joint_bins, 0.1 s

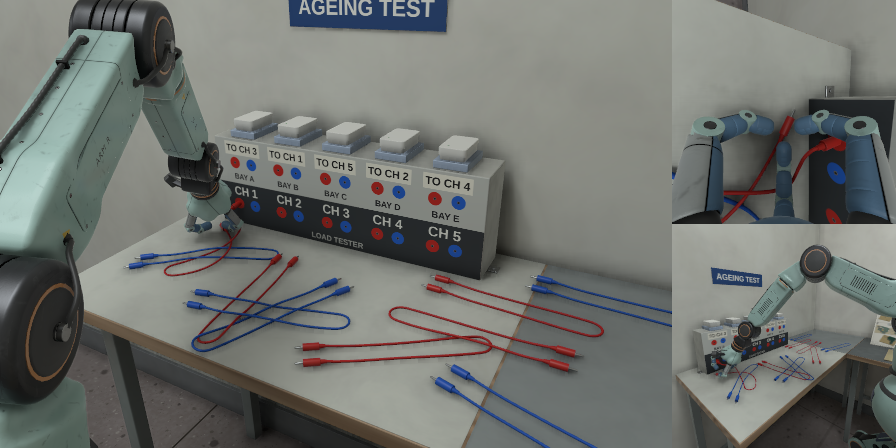R joints -34 47 84 6 3 44, 558 434 25, 46 41 -79, 87 -38 31, 26, tips 0 -21 133, 19 10 133, -18 10 133. Torso joints 218. Base. Camera -153 -468 546, 71 56 -43, 61 -79 -3

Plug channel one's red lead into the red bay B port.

128 128 128 145 128 109 25 128 131 126 124 126 126 133 126 126 128 128 128 128
